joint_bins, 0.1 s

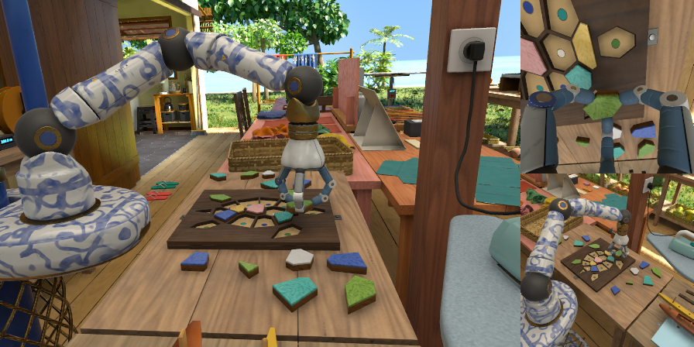R joints -38 58 -63 84 52 71 9, 591 17 57, -1 -1 -100, 77 -63 0, 38, tips 0 -28 133, 23 13 132, -23 14 132. Torso joints 508. Base. Camera 578 -705 348, -10 95 -28, 100 9 -4

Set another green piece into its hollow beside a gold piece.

126 134 128 117 131 132 154 43 128 128 128 128 128 128 128 128 128 128 128 128 128
